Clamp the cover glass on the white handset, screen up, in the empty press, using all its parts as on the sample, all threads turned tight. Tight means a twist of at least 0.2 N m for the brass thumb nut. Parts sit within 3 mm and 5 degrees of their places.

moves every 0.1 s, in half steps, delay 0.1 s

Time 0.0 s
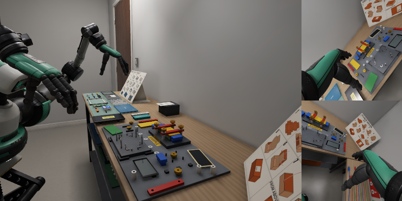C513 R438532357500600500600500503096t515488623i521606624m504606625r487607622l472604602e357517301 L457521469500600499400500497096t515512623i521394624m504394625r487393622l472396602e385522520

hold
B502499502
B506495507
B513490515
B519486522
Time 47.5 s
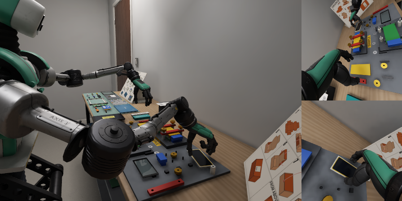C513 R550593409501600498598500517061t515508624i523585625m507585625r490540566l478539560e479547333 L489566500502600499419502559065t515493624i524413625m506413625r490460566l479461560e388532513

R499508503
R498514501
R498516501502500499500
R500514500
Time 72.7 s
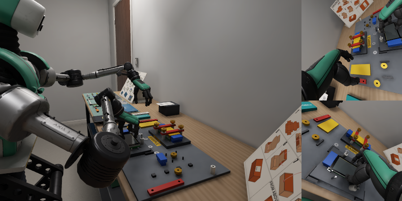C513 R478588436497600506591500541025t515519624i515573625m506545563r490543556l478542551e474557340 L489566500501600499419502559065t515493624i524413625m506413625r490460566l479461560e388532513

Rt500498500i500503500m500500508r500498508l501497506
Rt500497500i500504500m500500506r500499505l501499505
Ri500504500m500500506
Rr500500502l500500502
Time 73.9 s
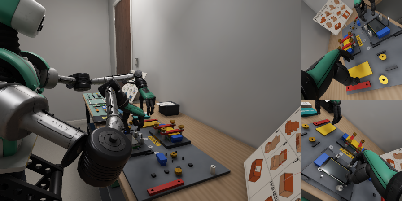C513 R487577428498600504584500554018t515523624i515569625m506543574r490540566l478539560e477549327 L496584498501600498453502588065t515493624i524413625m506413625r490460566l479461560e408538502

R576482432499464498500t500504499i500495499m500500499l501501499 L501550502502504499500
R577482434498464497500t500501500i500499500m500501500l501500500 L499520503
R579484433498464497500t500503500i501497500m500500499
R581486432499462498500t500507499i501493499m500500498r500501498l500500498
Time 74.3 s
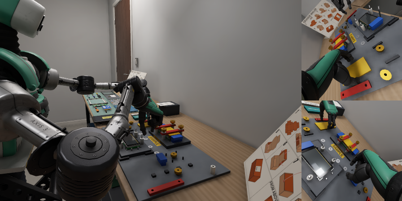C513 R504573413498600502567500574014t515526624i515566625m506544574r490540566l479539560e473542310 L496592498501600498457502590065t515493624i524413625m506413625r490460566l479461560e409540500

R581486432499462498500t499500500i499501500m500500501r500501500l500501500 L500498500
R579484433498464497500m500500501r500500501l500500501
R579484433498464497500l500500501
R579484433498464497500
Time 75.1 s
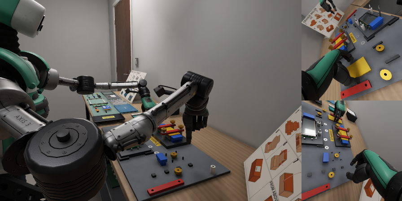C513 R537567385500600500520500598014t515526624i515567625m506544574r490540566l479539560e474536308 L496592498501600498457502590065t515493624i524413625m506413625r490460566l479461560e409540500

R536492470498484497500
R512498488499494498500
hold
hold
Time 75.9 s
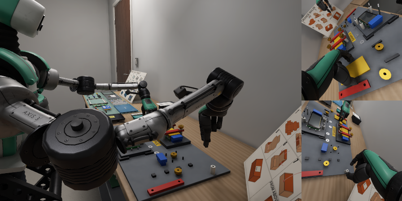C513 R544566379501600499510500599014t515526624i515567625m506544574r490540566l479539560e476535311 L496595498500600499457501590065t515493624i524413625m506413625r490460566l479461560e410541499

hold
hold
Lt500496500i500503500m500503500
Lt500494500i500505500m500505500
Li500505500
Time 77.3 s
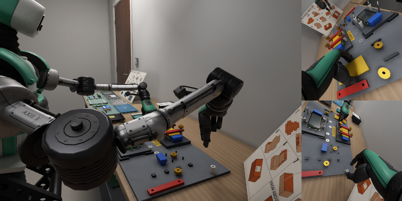C513 R543566379501600499510500599014t515526624i515567625m506544574r490540566l479539560e476535311 L496597499500600499457501590053t515489624i524420625m506420625r490460563l479461557e410541499

Lt501484498
Lr500500497l500500498
Lr500500497l500500498
hold
L501500497
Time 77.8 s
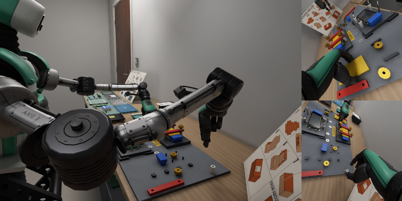C513 R543566379501600499510500599014t515526624i515567625m506544574r490540566l479539560e476535311 L496597499500600499457501590053t515489624i524421625m506420625r491460559l479460553e410541499

L501498497r499499498l500499498
L500494500
L500488500
L497466495r500498499l500499499
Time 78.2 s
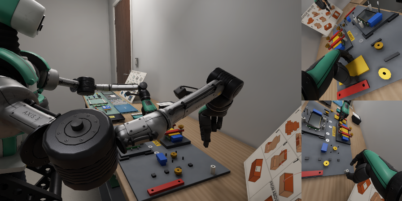C513 R544566379501600499510500599014t515526624i515567625m506544574r490540566l479539560e476535311 L496596499500600499457501590053t515488624i524420625m506420625r490459557l479459551e410541499

L495448487500496500500
L491444466502476499500e451490538
L486452444502456499500
L477464425500446500500
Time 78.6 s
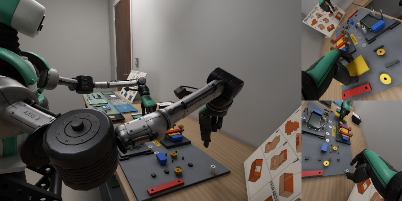C513 R544566379501600499510500599014t515526624i515567625m506544574r490540566l479539560e476535311 L495587494500600500447500585053t515488624i524420625m506420625r490457556l478458551e401539506

L477472416498442501500
L475478410498440501500
L476480407499440498500
L477480409499440498500
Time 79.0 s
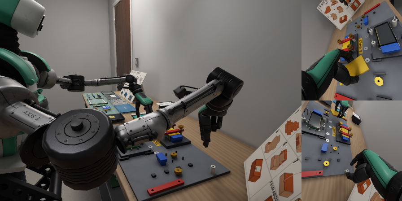C513 R543566379501600499510500599014t515526624i515567625m506544574r490540566l479539560e476535311 L490581476500600500417500556053t515488624i524420625m506420625r490457556l478458551e389538511

L477480409498440501500
L477480409498438501500
L478480411499438498500
L478480411499438498500e558506473
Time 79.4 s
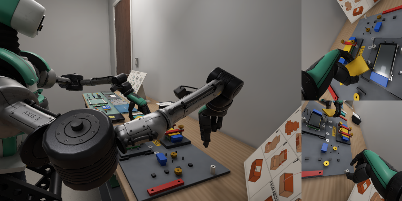C513 R543566379501600499510501599014t515526624i515567625m506544574r490540566l479539560e476535311 L484577455500600499401500511053t515488624i524420625m506420625r490457556l478458551e393539510

L478482411499438498500
L479496413500438500500
L480516419498440501500
L485540439498458501500
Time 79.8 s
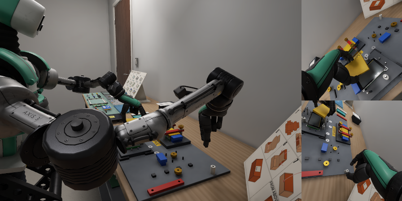C513 R543566379501600499510501599014t515526624i515567625m506544574r490540566l479539560e476535311 L480575439501600499404501472053t515488624i524420625m506420625r490457556l478458551e409543500

L492556467
L496544489501496502500
hold
L499502498
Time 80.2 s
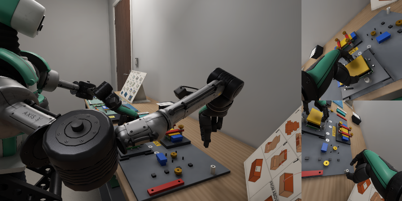C513 R543566379501600499510501599014t515526624i515567625m506544574r490540566l479539560e476535311 L478584432500600499409500459053t515488624i524420625m506420625r490457556l478458551e411547495

L500500500500500500500
hold
L500502500503500501500e508492498
L499504498506498503500
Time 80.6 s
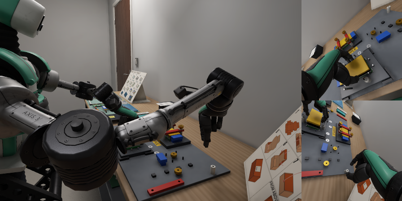C513 R543566379501600499510500599014t515526624i515567625m506544574r490540566l479539560e476535311 L478585432500600500409500459053t515488624i524420625m506420625r490457556l478458551e411547495

L501506497505498504500
L500510500
L498510501
L497508502
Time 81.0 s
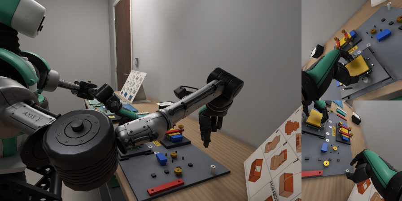C513 R544566379501600499510500599014t515526624i515567625m506544574r490540566l479539560e476535311 L478586432498600502409499458053t515488624i524420625m506420625r490457556l478458551e413547495

L499504503
L501504502t502486499i500506500m499506499
L500502500t501494500i500503500m500503500
Lt500501500i499500500m500499500
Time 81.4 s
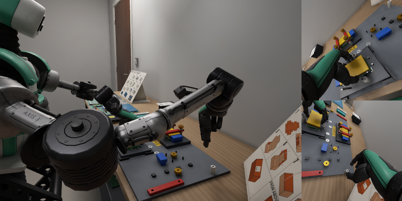C513 R544566379501600499510500599014t515526624i515567625m506544574r490540566l479539560e476535311 L478588432498600502409499458053t516488624i524420625m506420625r490457556l478458551e412548495

Li500499500
Lt500502500i500498500m500498500
Lt500502500i500498500m500498500
Lt500503500i500497500m500497500
Lt500502500i500497500m500497500r500501502l500501501
Lt500501500r500501504l500501503
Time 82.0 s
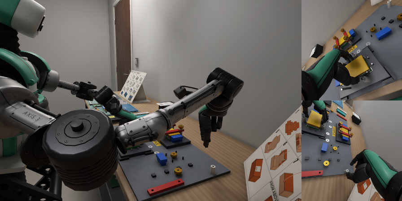C513 R543566379501600499510500599014t515526624i515567625m506544574r490540566l479539560e476535311 L478588432498600502409499458061t515492624i524416625m506416625r490457556l478459551e412548495

Lt500499500r500501503l501502506
Lr500501506
Ll500501502
Lr500501505l500500502
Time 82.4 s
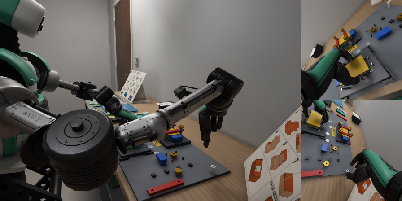C513 R543566379501600499510500599014t515526624i515567625m506544574r490540566l479539560e476535311 L478588432498600502409499458062t515492624i524415625m506415625r490459562l479461556e412548495

R500500500 Lr500500502
R517518509 L500476507r500500502
R537540520 L501446518l500500502
R549562529 L504438546500498500500
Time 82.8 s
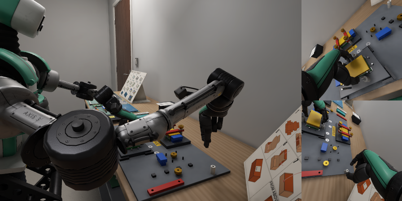C513 R546568380501600499510500599014t515526624i515567625m506544574r490540566l479539560e477537315 L478584433499600502409499458062t515492624i524415625m506415625r490460565l478461558e412546496

R550576531501500502500 L507450575500494500500
R536580523 L506464594499494498500l501500501e451472547
R519574512 L507476600499494498500e444472547
R506550503 L507480603499494498500
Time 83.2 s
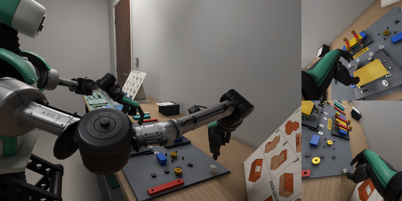C513 R554584386499600500510500600014t515526624i515567625m506544574r490540566l479539560e480540327 L480575449499600501411500455062t515492624i524415625m506415625r490460566l479461560e403540505

L508482602499492498500
L508484602499492498500
R500498500 L510484603499494498500
L508484604500494500500
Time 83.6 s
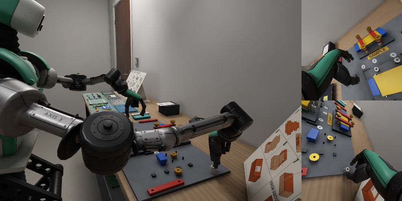C513 R555588386500600500510500599014t515526624i515567625m506544574r490540566l479539560e480541327 L482571471500600500413500451062t515492624i524415625m506415625r490460566l479461560e392537511

L508484604499492498500
L508484602499492498500e465480516
L507484600499494498500
L507484591499494498500
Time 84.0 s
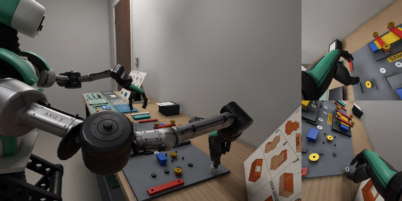C513 R555589386500600500510500599014t515526624i515567625m506544574r490540566l479539560e480541327 L484568496501600500416501446062t515492624i524415625m506415625r490460566l479461560e384533514

L506486578
L503490549502496499500
L502496520502498499500
hold
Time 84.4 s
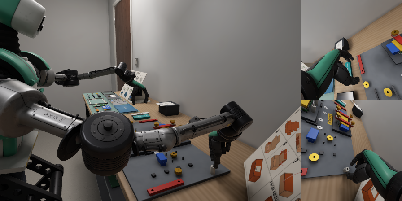C513 R555588386500600500510500599014t515526624i515567625m506544574r490540566l479539560e480541327 L485566507502600499417501444062t515492624i524415625m506415625r490460566l479461560e382532515

hold
hold
hold
R498512501
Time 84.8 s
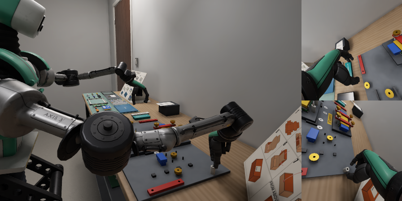C513 R555588386500600500510500599014t515526624i515567625m506544574r490540566l479539560e480541327 L486566507502600500417501444062t515492624i524415625m506415625r490460566l479461560e382532515

R498526501502498499500t500503500i500498500
R497530499t500505500i500495500
R497524499
R500512500t500504500i500495500
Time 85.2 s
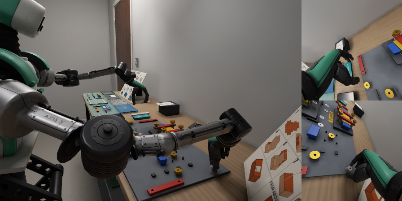C513 R554594386500600501509499600008t515530624i515563625m506544574r490540566l479539560e479543328 L486566507502600500417501444062t515492624i524415625m506415625r490460566l479461560e382532515

Rt500504500i500495500
Ri500495500
Rt500504500i501495500
Rt501503499i501496499r500500499
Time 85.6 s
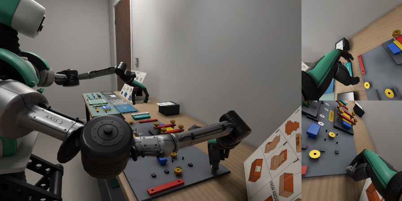C513 R555594386500600501509499600004t515532625i516560626m506544574r490540566l479539560e479544328 L486566507502600500417501444062t515492624i524415625m506415625r490460566l479461560e382532515

Rt501507498i501493497m500500498r500500497l500500498
Rt501511496i502489495m500500497l501500497
Rm500500497r500500497
R497496502t501512497i502489497m500500497r500500497l501501497
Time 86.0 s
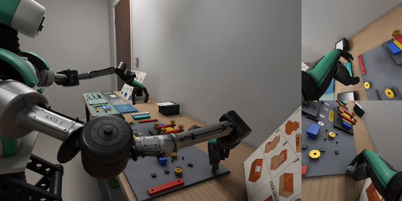C513 R555594386500600501509499600003t515533624i516558625m507544571r490540563l479539557e479544328 L486566507502600500417501444062t515492624i524415625m506415625r490460566l479461560e382532515

R483476510500498500500m500500497r500500497
R464456518500496500500t501511497m500500497r500500497l500500498
R437456535500494500500m500500497r500500497l500500498e488494456
R413470549500492500500
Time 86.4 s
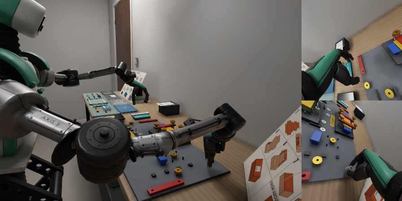C513 R548588390501600500507499600002t515534624i516559626m507544568r490540560l479540554e478543322 L486566507502600500417501444062t515492624i524415625m506415625r490460566l479461560e382532515

R401478556500490500500m500500497r500501497l500501498
R399482557499488503500
R402482558501488502500m500500497l500501498
R403484557501490502500
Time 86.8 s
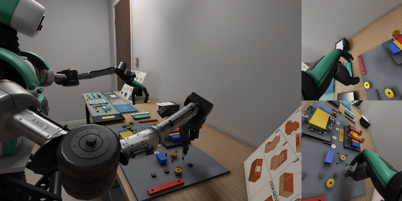C513 R527583402501600500499500600002t515534624i516559626m507544565r490541557l479541552e475544316 L486566507502600500417501444062t515492624i524415625m506415625r490460566l479461560e382532515

R403484557501490502500m500501498r499501499l500501499
R402482558501488502500
R402482558500488500500
R401484556500490500500r500502499e506500515
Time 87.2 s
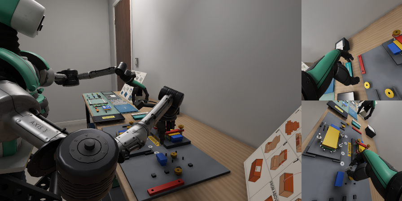C513 R507580414501600501491500600003t515534624i516559626m507545563r490541556l478542551e475546316 L486566507502600500417501444062t515492624i524415625m506415625r490460566l479461560e382532515

R402482555501490502500
R402482555501490502500
R403484557501488502500
R403484557500488500500
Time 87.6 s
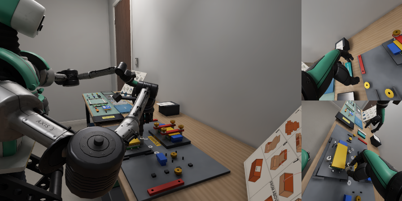C513 R486576426501600501484499599003t515534624i516559626m507545563r490543556l478542551e476547322 L486566507502600500417501444062t515492624i524415625m506415625r490460566l479461560e382532515

R403484557500490500500
R406486553500490500500
R421500546501492502500
R441514534501494502500
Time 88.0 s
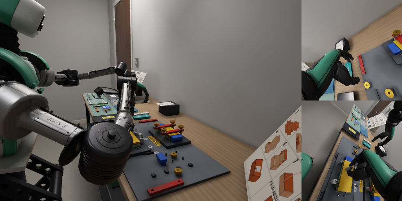C513 R467574438501600501477499597003t515534624i516559626m507545563r490543556l478542551e478549334 L486566507502600500417501444062t515492624i524415625m506415625r490460566l479461560e382532515

R466514517
hold
R500500500
hold
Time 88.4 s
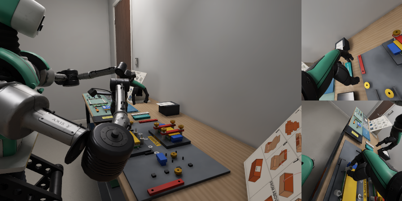C513 R463576440500600501476499597003t515534624i516559626m507545563r490543556l478542551e478551336 L486566507502600500417501444062t515492624i524415625m506415625r490460566l479461560e382532515

R500500500
R500504500502500499500
R500508500505500497500
R499510498
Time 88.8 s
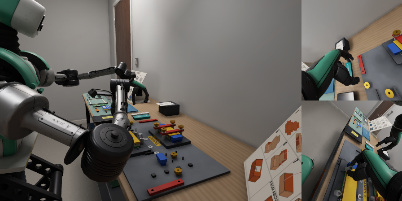C513 R463577440501600503476498597003t515534624i516559626m507545563r490543556l478542551e477551335 L486566507502600500417501444062t515492624i524415625m506415625r490460566l479461560e382532515

R499508498
R500506500
R501506502
R500504500
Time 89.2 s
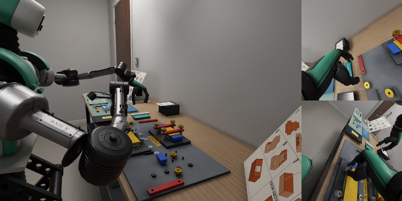C513 R463579440502600503476497597003t515534624i516559626m507545563r490543556l478542551e477552335 L486566507502600500417501444062t515492624i524415625m506415625r490460566l479461560e382532515

hold
hold
R500500500
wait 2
R500522500t501505498i500494498
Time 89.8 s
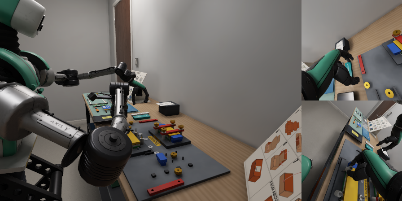C513 R463579440502600503476497597003t515534624i516559626m507545563r490543556l478542551e477552335 L486566507502600500417501444062t515492624i524415625m506415625r490460566l479461560e382532515

R500546500t500499500i500499500
R500552500i500501500e492512491
R500542500t500499500i500502500
R500524500t500499500i500502500
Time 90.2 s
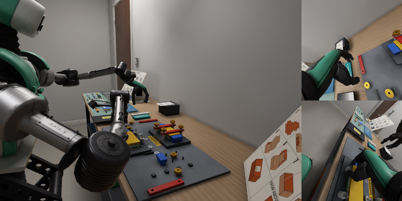C513 R463588440502600503476497597006t515532624i516560626m507545563r490543556l478542551e475555333 L486566507502600500417501444062t515492624i524415625m506415625r490460566l479461560e382532515

R499504498t500501500i500499500
R502464499t500496500i500506500m500500501r500499501l500500501
R508430493t500490500i499511500m500498504r500498504l501498503
R530422476500498500500t500485500i499516500m500499507l501497504
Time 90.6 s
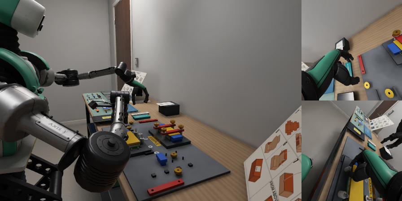C513 R464583440502600504476497597012t515528624i516566626m507544564r490542557l478541552e476553333 L486566507502600500417501444062t515492624i524415625m506415625r490460566l479461560e382532515

R554436457t500482500i499517500m500500505r500499507l500499504
R573470443498496501500i500513499m500500506r500499505l500499503
R585500436m500500505r500499504
R591518433497496502500r500500502l500500502
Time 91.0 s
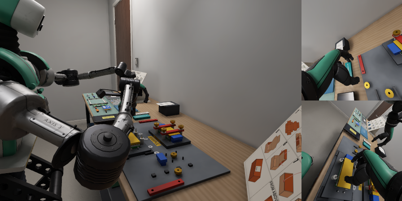C513 R478575429501600503473497596038t515511624i515583625m507543572r490540564l478539557e477548324 L486566507502600500417501444062t515492624i524415625m506415625r490460566l479461560e382532515

R589522434497496499500r500500502l501500502
R586522433497496499500
R588522432498496501500l501500502
R589524434498496501500
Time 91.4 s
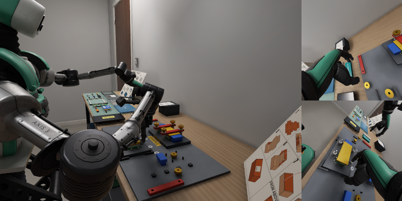C513 R499580412500600502470498595039t515510624i515584625m507544574r490540566l479539559e474546316 L486566507502600500417501444062t515492624i524415625m506415625r490460566l479461560e382532515

R584528437497496499500l500500501
R568536451
R547542466498498501500e498500497
R522530482500498500500
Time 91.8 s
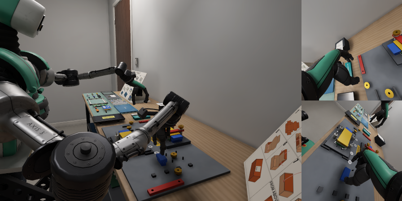C513 R511588403499600501468499595039t515510624i515584625m507544574r490540566l479539560e473546314 L486566507502600500417501444062t515492624i524415625m506415625r490460566l479461560e382532515

R506510494
R500500500499500498500
hold
R498502501
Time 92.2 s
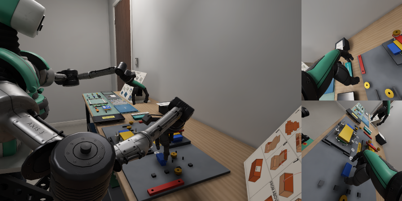C513 R512589403500600501468499595039t515510624i515584625m507544574r490540566l479539560e473546314 L486566507502600500417501444062t515492624i524415625m506415625r490460566l479461560e382532515

R498512501500502500500
R498522501498504501500t500502500i500496500
R498524501t500504500i500494500
R498520501t500504500
